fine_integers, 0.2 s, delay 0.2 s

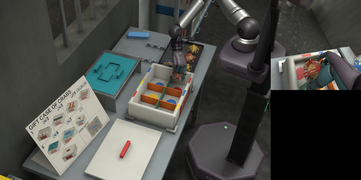R 323 231 153, 7 9 -99, -78 62 0, 58, tips 15 -3 125, 15 94 126, 6 45 63, -10 43 56, -22 42 51. Base. Camera -289 1613 1429, 40 -61 -69, -83 -55 0
32338,23116,15294,-13227,27411,748,5779,1504,-337,12485,1515,9416,12550,634,4470,6262,-1014,4339,5561,-2197,4175,5091,0,0,0

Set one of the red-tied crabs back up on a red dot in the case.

32327,23078,9913,-13355,27355,625,4244,1513,618,12618,1574,8474,12644,636,4476,6260,-1027,4369,5539,-2157,4174,5092,0,0,0
